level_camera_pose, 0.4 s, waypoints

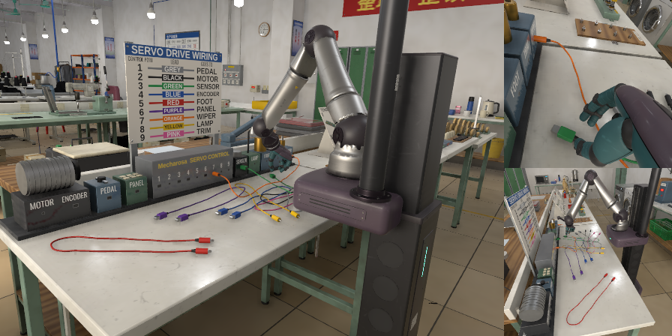R 116 357 1404, -15 93 34, 92 0 39, 25, tips 15 27 124, 23 67 126, 7 66 125, -10 41 66, -21 39 60. Base. Camera 403, 1 25 97, 100 -4 0
R529589601485593534592500539025t500500500i500500500m500500500r500500500l500500500 B500500500

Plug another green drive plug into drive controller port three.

R526596606486593535593500537026l500500499
